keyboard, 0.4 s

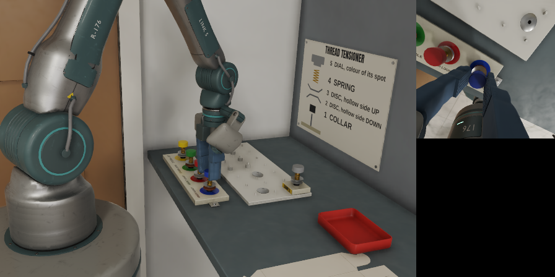R 24 452 1011, 0 100 -1, 55 0 -83, 28. Base. Camera 517, 1 33 94, 100 -2 0

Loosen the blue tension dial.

> d1 s1 z15
